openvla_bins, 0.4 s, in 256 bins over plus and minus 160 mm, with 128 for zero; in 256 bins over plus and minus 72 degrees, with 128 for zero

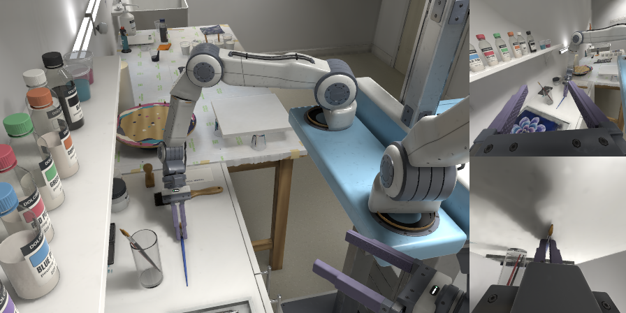R -151 225 1107, 15 98 -14, 98 -12 17, 7. L 150 139 559, -73 -34 59, 68 -33 66, 80. Camera 1703, 0 -81 -58

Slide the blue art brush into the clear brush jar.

128 98 105 126 118 131 0 128 128 128 128 128 128 255
